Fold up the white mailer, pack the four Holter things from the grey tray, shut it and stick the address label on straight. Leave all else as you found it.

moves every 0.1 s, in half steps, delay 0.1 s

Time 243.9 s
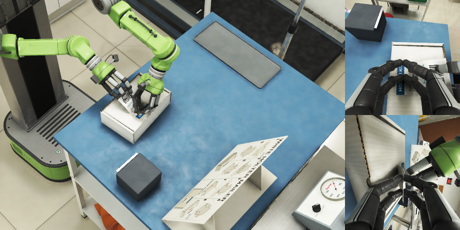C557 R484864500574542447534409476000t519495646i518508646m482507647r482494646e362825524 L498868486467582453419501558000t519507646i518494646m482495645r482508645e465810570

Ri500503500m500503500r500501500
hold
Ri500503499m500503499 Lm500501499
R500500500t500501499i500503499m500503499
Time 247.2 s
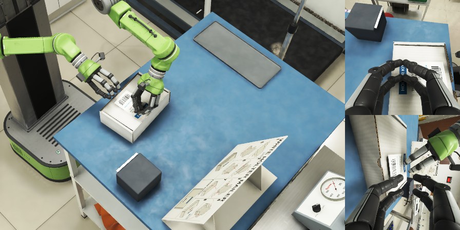C557 R471862501573542447534409475019t519495646i518530647m482531647r482495646e350822522 L498868486467582453419501558000t519507646i518494646m482495644r482507645e465810570

R505504497
hold
hold
hold
R492484466513500518500t500486501i500488500m500488500r500487501 L497506504t500499499i500503499m500499501r500500501
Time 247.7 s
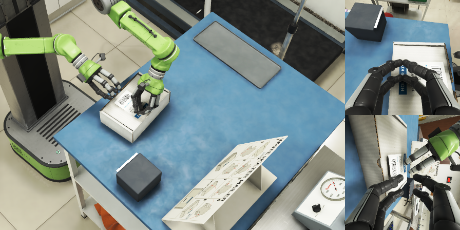C557 R471862500573542447534409475019t519495646i518531647m482531646r482495646e351822522 L498868486467582453419501558000t519507646i518494646m482495643r482507644e465810570

R483466433524500535500t500481501i500494500m500493500r500481501 L497494504t500504500i500497500m500494502r500505502
R480456414530500539500t500478500i500501500m500501500r500477501 L497482504t500512501i500488501m500487503r500512503
R479460410526500536500t500481500i500511500m500511500r500479500 L497474504502500499500t500515501i500484501m500484503r500515502
R476464405524498531500t500482500i500516500m500516500r500480500 L493482508518502487500t500511500m500489501r500511501
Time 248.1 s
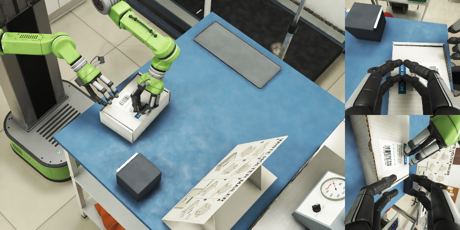C557 R469858489564561453550421464031t519477647i518525647m482525647r482479647e352817527 L498867486467582454419500558004t519511646i518491646m482489645r482511645e464810570

R477470398520498528500t500485500i500515500m500514500r500485500 L486494511534500474500i500494500r500505500
R476478391519500526500t500491500r500490500 L484502512544500467500t500501500m500499500e476488469
R477478389519500526500m500505500 L486506513546500467500t500499500r500499500e476492465
R479478388518500527500e553488468 L487510511542500468500i500501499m500501500e479488461
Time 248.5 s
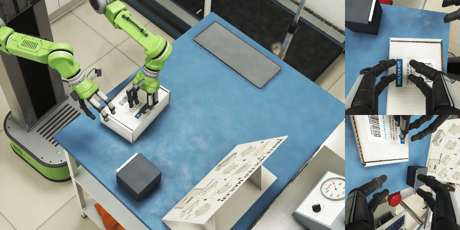C557 R464852468550579464564439454067t519458647i518541647m482541647r482459647e366813528 L496865489479593471419500558027t519522646i518479647m482479646r482521646e461808567

R480478390518500527500e585464423 L489514510538500473500t500498500i500501500e487492477
R481478392520502528500e554474447 L490522507528500480500i500501500r500499500e486494471
R481474398517502525500 L492528506518500487500m500501500
R486486435511500519500 L484522512i500501500
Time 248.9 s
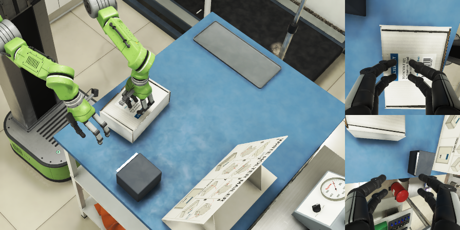C557 R460848446535590475574457448070t519457647i518543647m482543647r482457647e383807513 L495869491497600496419500558024t519520646i518480647m482479646r482520646e457806560

R495490476 L475510521t500499500i500501500m500501501r500499500
L467510529
R499496507 L466510530i500502500
L465510528m500502500
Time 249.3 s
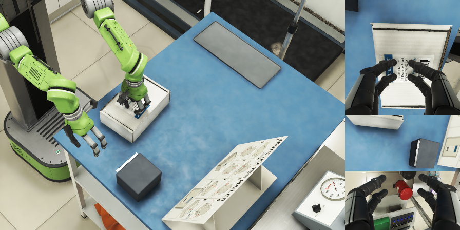C557 R458847437527594481577466446070t519457647i518543647m482543647r482457647e389804505 L491870493501600499419501558023t519519646i518480647m482480646r482519646e454808562

L468510526
L470510526m500503500
L471510523
L477508518
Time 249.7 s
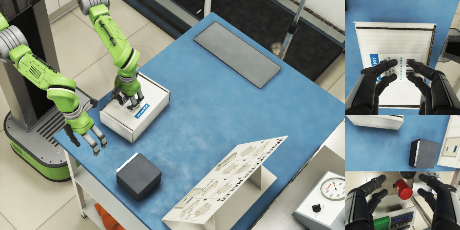C557 R458847437527594480577466446070t519457647i518543647m482543647r482457647e389804505 L485871498501600499419501558022t519519646i518481646m482480646r482519646e450810567

hold
hold
hold
Li500500501m500502501
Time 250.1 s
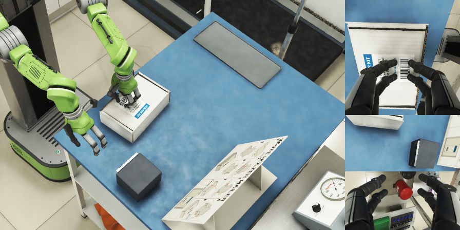C557 R458847437527594480577466446070t519457647i518543647m482543647r482457647e389804505 L483871499501600499419501558022t519519646i518481646m482481646r482519646e448811569

hold
R497498504 L496508506m500501501
R495496504 Li500499500
R497496504
hold
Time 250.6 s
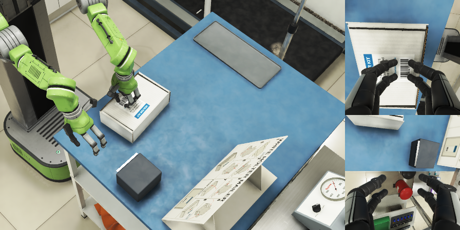C557 R457847437528594480577466446070t519457647i518543647m482543647r482457647e389804505 L483870499501600499419501559021t519519646i518481647m482482647r482519646e448811569

hold
L496480506t500505500i500495500m500495500r500505500
L500452509501500502500t500511500i500489500m500487500r500511500
L518424518496500500500t500516500i500484500m500482500r500516500
L534416537492498497500t500517500i500482500m500481500r500518500
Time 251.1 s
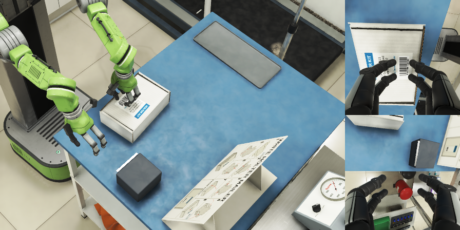C557 R458847437527594480577466446070t519457647i518543647m482543647r482457647e389804505 L483866500500600500419501559031t519524646i518477647m482477647r482523646e448809569

L548412552488498494500t500514500i500485500m500486500r500515500
L559412562486500494500
L565412566486500494500
L565412564486500494500
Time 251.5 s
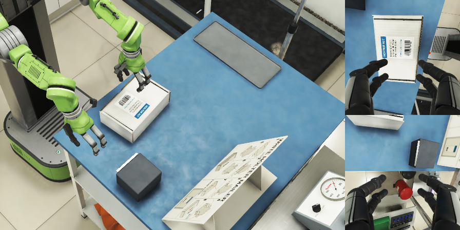C557 R457846437527594480577466446070t519457647i518543647m482543647r482457647e389804505 L492849509504600492419508558067t519542646i518459647m482459647r482541647e448806577

L563414561488500493500
L555424553488500494500
L536448538493498495500
L519472522496500497500
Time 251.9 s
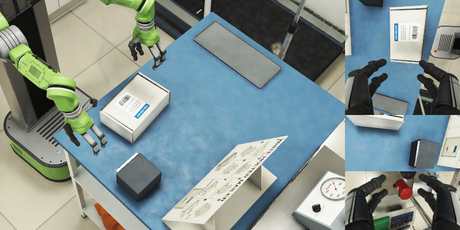C557 R457847438527594480577466446070t519457647i518543647m482543647r482457647e389804505 L505832521509598482419517556069t519543646i518457647m482458647r482543647e450801583

L506488508
L500496504500500500500
hold
L498500501
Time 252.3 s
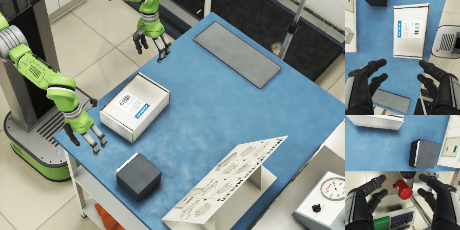C557 R457847437527594480577466446070t519457647i518543647m482543647r482457647e389804505 L507829523510598481419519556070t519543646i518457647m482458647r482543647e451800584

hold
hold
hold
hold
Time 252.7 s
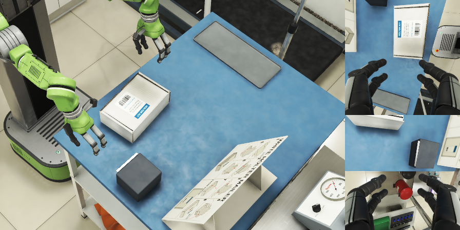C557 R457847437527594480577466446070t519457647i518543647m482543647r482457647e389804505 L507829523510598481419519556070t519543646i518457647m482458647r482543647e451800584

hold
hold
hold
hold
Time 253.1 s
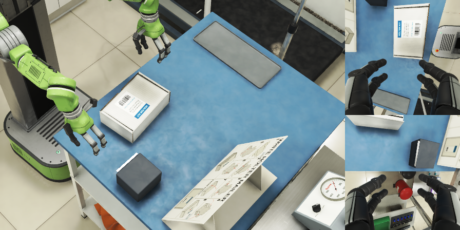C557 R457847437527594480577466446070t519457647i518543647m482543647r482457647e389804505 L507829523510598481419519556070t519543646i518457647m482458647r482543647e451800584

done
